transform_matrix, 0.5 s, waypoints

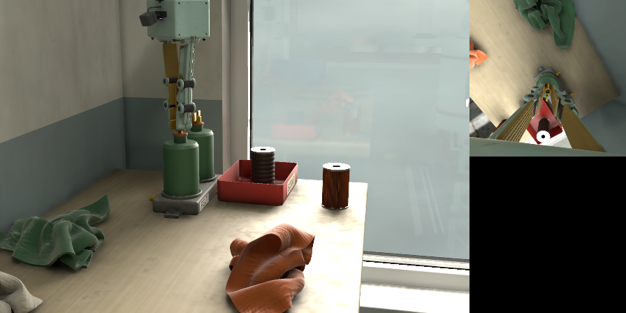R 313 777 199, -1 0 -100, 66 75 0, 20. Base. Camera -934 375 436, 95 21 -24, 22 -98 0
matrix: -0.748 0.663 -0.006 0.313 0.663 0.748 0.001 0.777 0.005 -0.003 -1.000 0.199; gripper: 0.020
base: 0.000 0.000 0.000

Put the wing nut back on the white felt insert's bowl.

matrix: -0.653 0.757 -0.003 0.313 0.757 0.653 0.005 0.777 0.005 0.001 -1.000 0.197; gripper: 0.040
